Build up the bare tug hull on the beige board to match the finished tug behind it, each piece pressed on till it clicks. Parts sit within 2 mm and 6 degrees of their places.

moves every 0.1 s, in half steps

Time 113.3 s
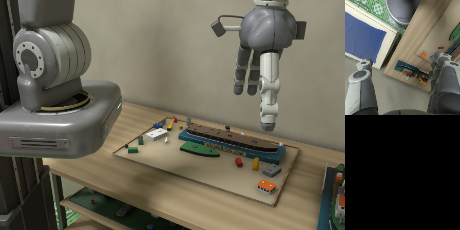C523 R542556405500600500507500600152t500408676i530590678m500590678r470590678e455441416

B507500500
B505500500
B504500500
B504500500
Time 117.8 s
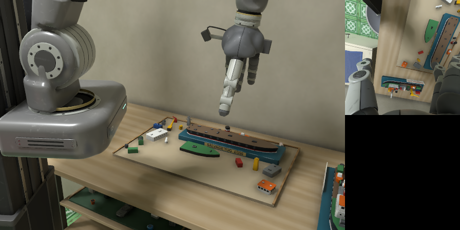C523 R537571456489599504536501593152t500407676i530623659m500590678r470624658e472445421

R482534613504520508500
R484534614506518506500
R481532615506518506500
R482532613508518506500
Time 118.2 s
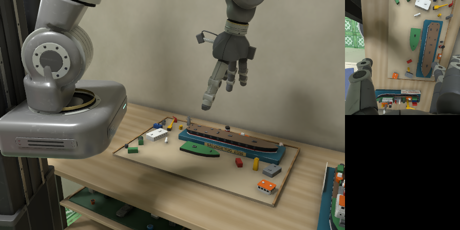C523 R533578482483598508549502587152t500407676i530623659m500590678r470624658e483450428

R484532610508518506500
R486528596507516504500
R488522579505514503500
R491516559506510502500
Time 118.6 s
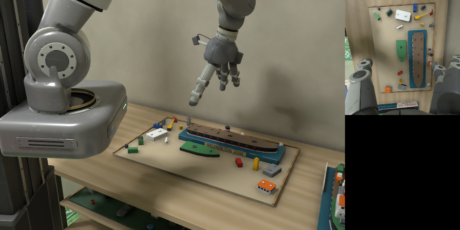C523 R529584502481597513559501581152t500407676i530623659m500590678r470624658e492455436

R495512543504508501500
R497508529503506502500
R498506521
R499502512503502499500
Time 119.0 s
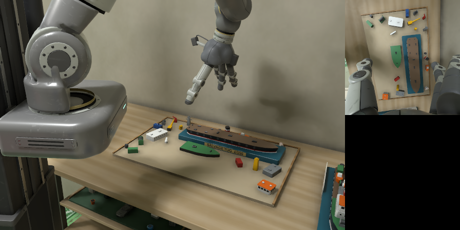C523 R528587511480597516563501578152t500407676i530623659m500590678r470624658e495458440

R499500504
hold
hold
R500500500500502500500t500501500i500502498m500499500
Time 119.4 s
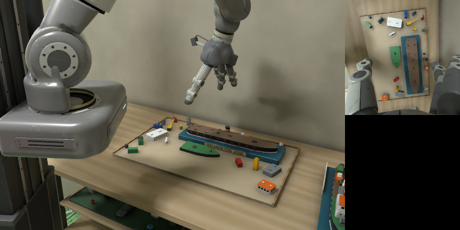C523 R528587512480597517563500577152t500407676i530623659m500590678r470624658e495458440

R499500497498516499500t500509500m500491500
R496500495497536498500t500512500m500488500
R493502493494556494500t500511500m500489500
R491504492493572493500t500509499m500490499
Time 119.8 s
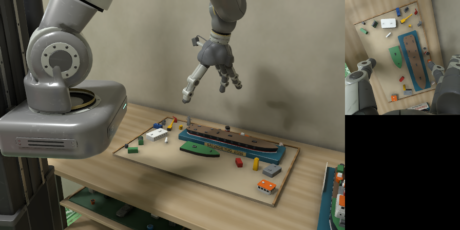C523 R527587511485597518578501563140t500417677i530622660m500580679r470624658e489455441

R491504492491578496500t500508499m500489499
R493506493489578498500t500507500m500489500
R493508493489578498500t500507500m500488500
R491508492489578498500t500507500m500487500
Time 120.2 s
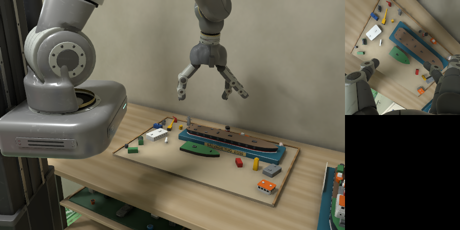C523 R526589509499599515600501500116t500426676i530622660m500566678r470624658e480451446

R493510493490578501500t500507500m500488500
R493514493489582502500t500508500m500488500
R493520493489588505500t500508499m500488500
R493524493490592508500t500509500m500488500
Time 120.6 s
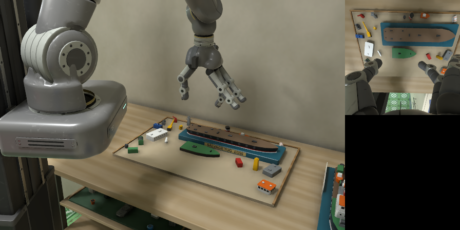C523 R524592507504600506580501440094t500434676i530622660m500551678r470624658e474452454

R494526491492596509500t500509500m500488500
R495532489493598510500t500510500m500488500
R495542489495598511500t500510500m500488500
R495554489497596512500t500510500m500495500
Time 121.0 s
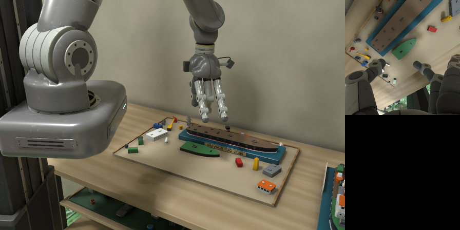C523 R523600505497600500516500401070t500444676i530622660m500537678r470624658e475457463

R495566489501592513500t500511500m500495500
R495572489503580509500t500512500m500496500
R497572491503558507500t500512500
R497566493502536504500t500512500
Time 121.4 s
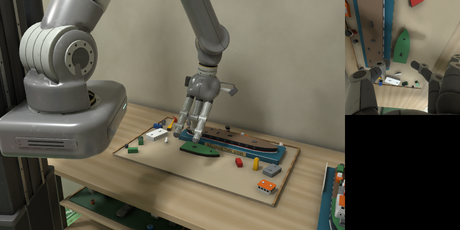C523 R522615503490599504457500410052t500456676i530622660m500532678r470624658e482465470

R499552497502518501500t500502499m500496499
R499536497503506499500t500510497i500500499m500483495r500499501
R498524499501502498500t500505500i500503497m500501500r500501499
R498514499t500511498i500501499m500488497r500499500
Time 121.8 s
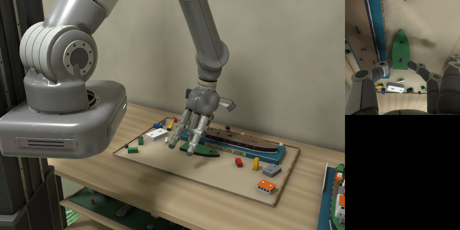C523 R521624503490599506449500414033t500465675i530619662m500522676r470623659e487470473

R500506500500500500500t500502501i500505496m500509502r500502498
R501502498t500500501m500506502r500503497
Ri500505496
hold
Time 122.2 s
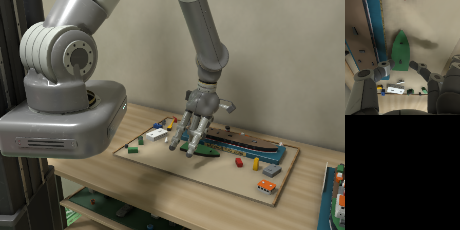C523 R522625503490599506449500414039t500467676i530624658m500529678r470622660e487470474

R499500502
Ri500501499m500501500r500504496
R500506500i500502498
R501522503
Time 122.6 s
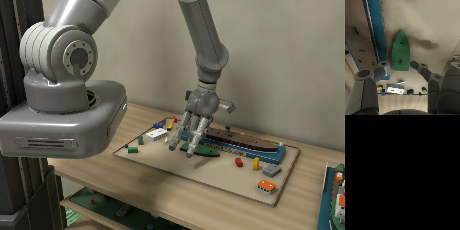C523 R522626503490599506449500414040t500467676i530623659m500531678r470622660e487471474

R499530504
R501528503
R500520500i500503497
R498512499
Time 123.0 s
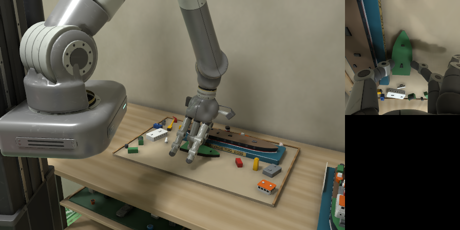C523 R522631504490599506449500414040t500468676i530623659m500531678r470622660e490474476

hold
hold
R499506497m500499500
R499502497t500498501
R498502499
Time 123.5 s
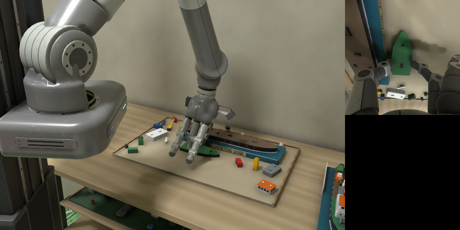C523 R522631504490599507449501414041t500467676i530622659m500531678r470622660e490474476

hold
Rm500499500
hold
Rt500503500i500502498m500495500r500503497
Rt500505500
Rm500495500
Rt500505500m500494500
Rt500506500
Rm500493499
Rt500506500m500492499
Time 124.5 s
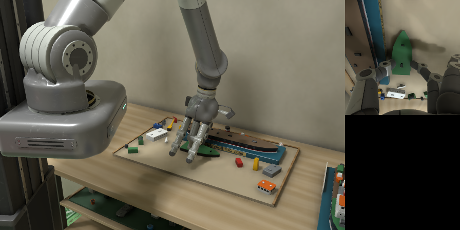C523 R522631504490599506449500414035t500471676i530621660m500530679r470621660e490474476

Rt500506500
Rt500506500m500492499
Rt500502499m500492499
Rm500492499
Rt500504499m500496499
Rt500511497i500502498m500486496r500502498
Rt500518494i500498502m500476491r500499501
R498502499t500523491i500494505m500467486r500495504
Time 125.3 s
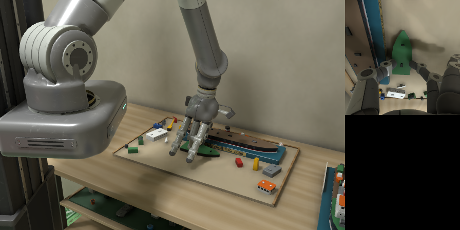C523 R522631504490599506449500414032t500472677i530620661m500528679r470620662e490474476

R498486499i500492506r500493506
R506464499i500491506r500492506
R536446500i500493505r500493505
R573444499i500492505r500495503e508486477
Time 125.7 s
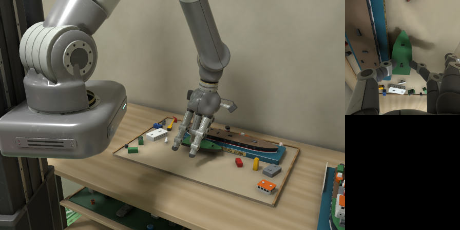C523 R525624504490599506449500414032t500472676i530611668m500528679r470610669e487471474

R602460499i500492505
R616476499
R618486500500498500500i500495503r500503498
R614490499i500496502
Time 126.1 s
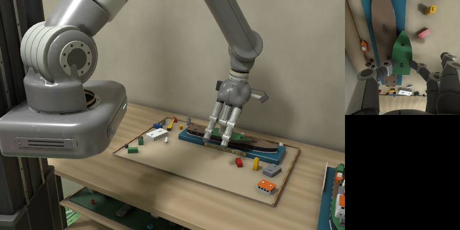C523 R549617504489599506450500414032t500472676i530603673m500528679r470603673e496475472

R599494496
R579498497
R554504498i500497501
R533508501
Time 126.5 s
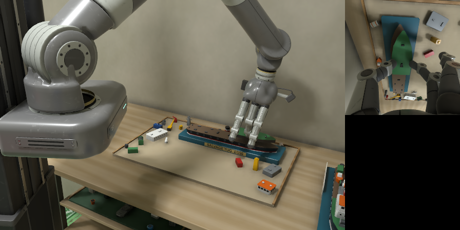C523 R567617503489599506450499413032t500472676i530600674m500528679r470604673e504484471

R517510500i500497501
R506512499i500496501
R500508500
R497504501
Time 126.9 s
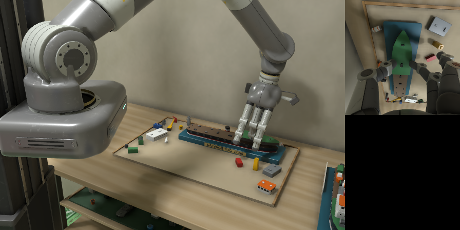C523 R569619503490599506450500413032t500472676i530594676m500528679r470604673e506486472

hold
R500500500
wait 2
R499502502
R499506504
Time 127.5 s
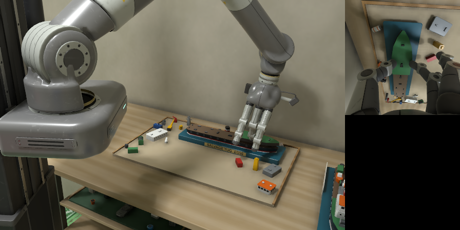C523 R569619503490599506450500414032t500472676i530594676m500528679r470604673e506486472

R499508504499500502500
R499510502
R498514499
R498516499
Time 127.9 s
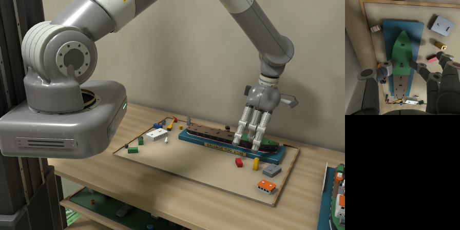C523 R569621504489599506450499414032t500473676i530594676m500528679r470604673e507488473

R498518499
R498524499
hold
R498522499
hold
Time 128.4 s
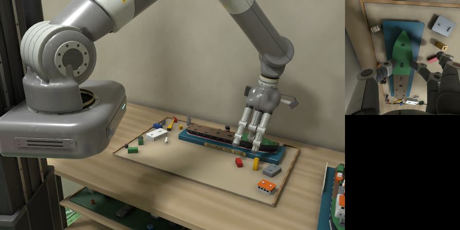C523 R569622504489599506450500414032t500473676i530594676m500529679r470604673e507489473

hold
R498510499t500520493i500504499m500470488r500505496
R498500499t500510497i500513494m500482494r500510493
R498496499t500498499i500522488m500496498r500518487
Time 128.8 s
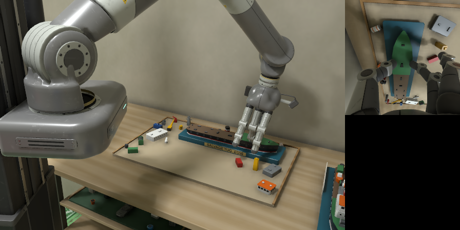C523 R569622504489599506450499414032t500473676i530601673m500529679r470606671e507488473

Rt500494500i500522486m500502499r500516488
R498496499t500494500i500516489
R500492500t500494500i500511491m500504500
R500484500t500498500m500502500r500505496
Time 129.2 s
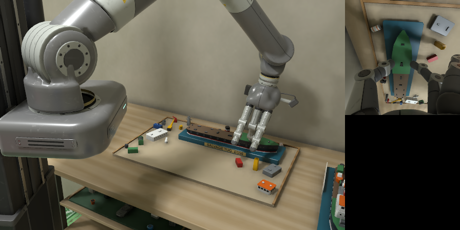C523 R569620504489599506450499414040t500467676i530622659m500531678r470616664e507488473

R500474500
R498476499i500503497r500505496
R498486499r500505496
R500494500r500504496
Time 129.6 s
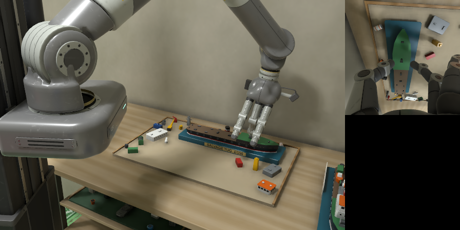C523 R569616504489599506450499414041t500467676i530622659m500531678r470621660e505485472

Ri500504496
Rr500504497
Rr500503497
R501500496500496500500t500504500i500503498m500496500
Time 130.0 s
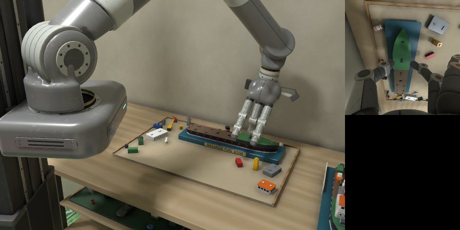C523 R569616504489599506450499413041t500467676i530622659m500531678r470623658e505485472

R501500484499484497500t500511500m500489500r500502498
R503500466499468497500t500505499i500501499m500493499r500499500
R504500440499444494500t500502500i500501499m500498500r500501499
R506504415498422492500t500501500m500498500
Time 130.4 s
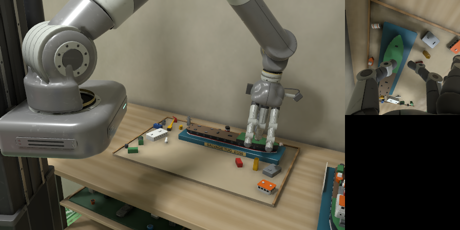C523 R570616494492600501482500402028t500473676i530624657m500524678r470624657e506482468

R508506406500412493500t500509498i500497503m500488497r500498502
R508508406500412493500t500503500i500501499m500498500r500501500
R505510417503420492500t500502499i500500499m500497499r500500501
R502510432503434495500t500508498i500498502m500489497r500496503e518484437
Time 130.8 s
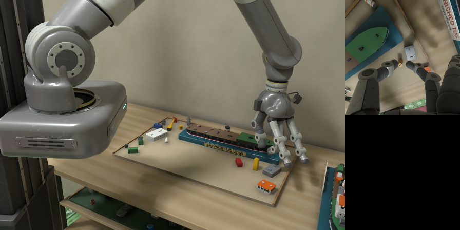C523 R571618474498600500545501411019t500477675i530622660m500519677r470625657e510477454

R501512448502452497500t500502500i500502498m500497500r500499501
R503514463502466497500t500508498i500500499m500488496r500497502
R503514478501478498500t500497502i500505496m500508503r500505496
R502512487500490500500
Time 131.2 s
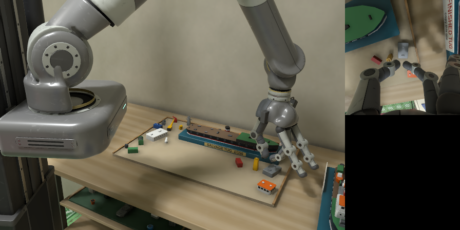C523 R572621467499600500565501424008t500481674i530620661m500513676r470619662e513476446

R499508494500496500500i500505496r500503497
Ri500505496r500505496
R500500500i500503498r500504496
Rr500505496
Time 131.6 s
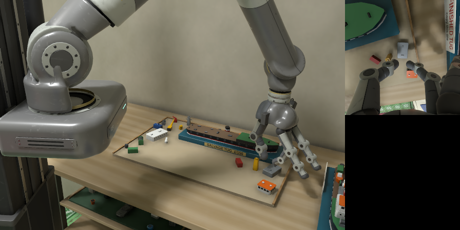C523 R572622467499600500566501425018t500478676i530624658m500520678r470621660e513476446

Rr500505496
hold
R502502501r500501499
R512510511498498499500r500501499
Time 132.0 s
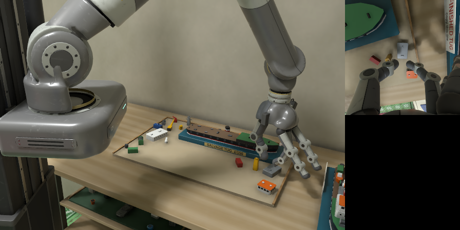C523 R573622467500600500566501425018t500478676i530625657m500520678r470624658e513477446

R523518520498496499500
R521532519500496500500
R514540512
R508530503
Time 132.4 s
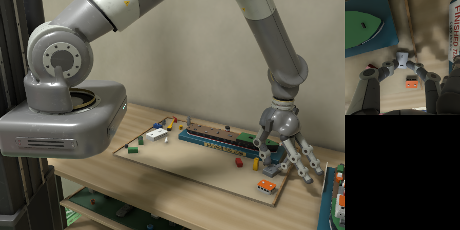C523 R576630470499600500568500426018t500478676i530625657m500520678r470623658e518483449

R502512501
hold
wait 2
R500502500
Rt500505500m500495500r500501499
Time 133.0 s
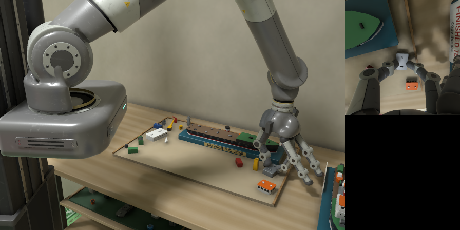C523 R577630471500600500567500426017t500479676i530625657m500519678r470623658e518484449

hold
Rm500499500
Rt500506499m500500499
Rt500506499
Rt500506499
Rt500506500
Rt500506500m500499500
Rt500507500
Rt500508499
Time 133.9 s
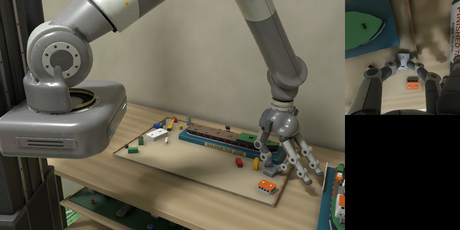C523 R576630471500600500568501426014t500484678i530625657m500521679r470623659e518484449

Rt500506497i500499501m500494498
Rt500513494i500494505m500483494r500499501
Rt500517491i500493506m500474489r500495504
Rt500519491i500492506m500472488r500491507
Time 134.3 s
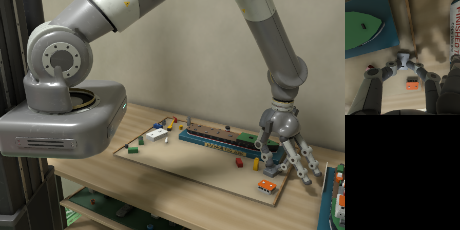C523 R576630471500600500567501426010t500486676i530620661m500520678r470619662e518484449

R501496496i500492506r500491507
R501476496i500492506r500492506
R500444500i500492505r500492505
R499414502i500492505r500492505
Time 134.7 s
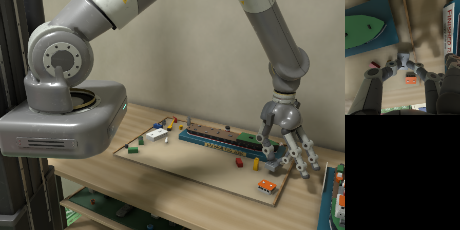C523 R577621470500600500567500426010t500487676i530610668m500520679r470609669e515480448

R488418518500516500500i500492505r500493504
R468448551499544502500i500492505r500493504
R454478580499564502500i500492505r500494504
R448492592500570500500i500491504r500494503
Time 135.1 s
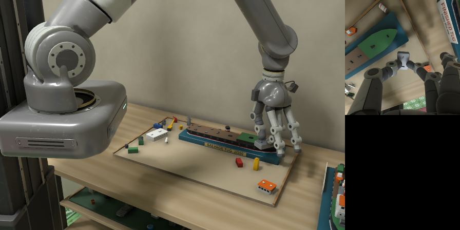C523 R569611483500600500536500407010t500487676i530601673m500520679r470602674e506472454

R447498590500572500500
R446500587500574500500i500495502r500499500
R448504588500572500500r500498501
R449504586498568499500
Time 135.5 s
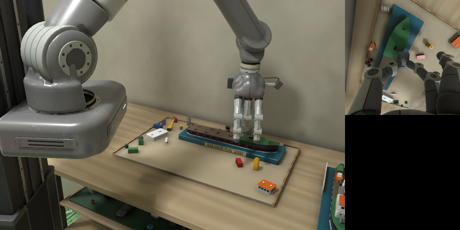C523 R559611500500600500488500401010t500487676i530595676m500520679r470599675e495473470

R455506574498560499500e461512551
R464506560500548500500e472512539
R477514538500532500500
R489524517500516500500
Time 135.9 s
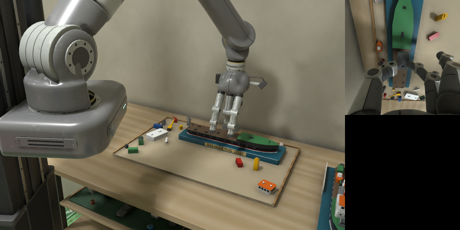C523 R550614514500600499451499413010t500487676i530595676m500520679r470597676e488476480

R498526503
R500520500
R500512500
hold
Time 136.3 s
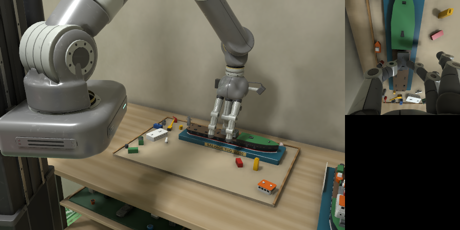C523 R550618514500600499450500413010t500487676i530595676m500520679r470597676e489479481

hold
hold
R505504503499498502500
R507506507498498503500
R504510505
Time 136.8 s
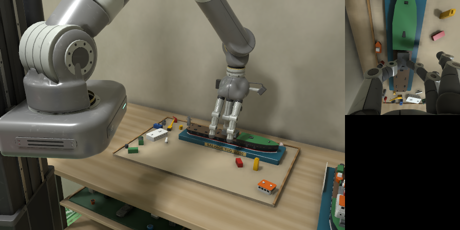C523 R551619515499600499451498413010t500487676i530595676m500520679r470597676e490480482

R502510501
R501510498
R501512498
R500514500
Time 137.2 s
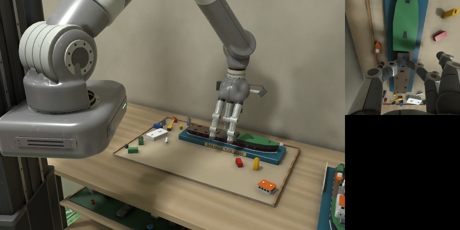C523 R551620516499600499451498413010t500487676i530595676m500521679r470597676e491482483

R500516500
R500518500
hold
hold
